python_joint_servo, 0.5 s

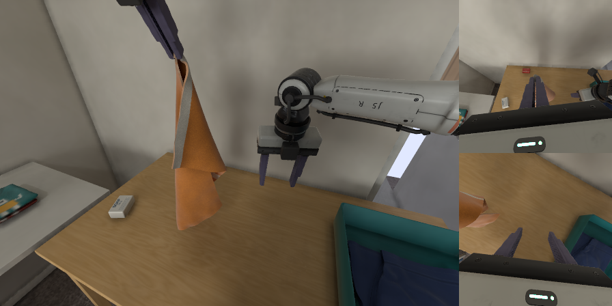R joints 109 19 -102 78 -81 82 -124, 568 -81 1028, 20 0 -98, 2 -100 0, 71. L joints 122 31 -71 85 79 -99 48, 569 159 1341, 71 -5 -71, -6 -100 0, 4. Torso joints 368. Base. Head 6 31. Camera 159 9 1360, 85 9 -52, 10 -99 0
right.servo_j([1.894, 0.327, -1.777, 1.353, -1.420, 1.433, -2.160])
right.gripper.move(0.071)
left.servo_j([2.123, 0.547, -1.233, 1.482, 1.379, -1.727, 0.840])
left.gripper.move(0.004)
torso.move(0.368)
base.move(0.000, 0.000, 0.000)
head.move(0.100, 0.549)

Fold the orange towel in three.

left.servo_j([2.164, 0.458, -1.334, 1.418, 1.301, -1.808, 1.049])
head.move(0.102, 0.550)
